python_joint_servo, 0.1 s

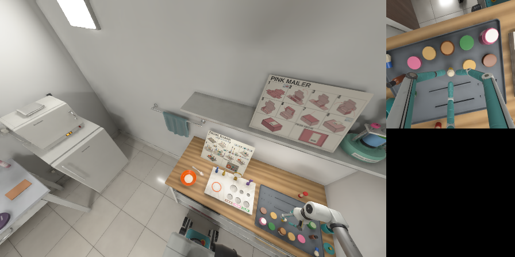R joints 25 83 -43 88 -96 72 143, 409 -540 71, 0 0 -100, 77 64 0, 31, tips 0 -22 200, 19 11 199, -19 11 199. Torso joints 439. Base. Camera 53 16 1163, 62 25 -74, 36 -93 -1
arm.servo_j([0.445, 1.452, -0.747, 1.530, -1.679, 1.263, 2.492])
arm.gripper.move(0.031)
arm.move_thumb(0.000, -0.022, 0.200)
arm.move_index(0.019, 0.011, 0.199)
arm.move_middle(-0.019, 0.011, 0.199)
torso.move(0.439)
base.move(0.000, 0.000, 0.000)

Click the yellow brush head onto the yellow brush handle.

arm.servo_j([0.433, 1.428, -0.756, 1.509, -1.695, 1.240, 2.488])
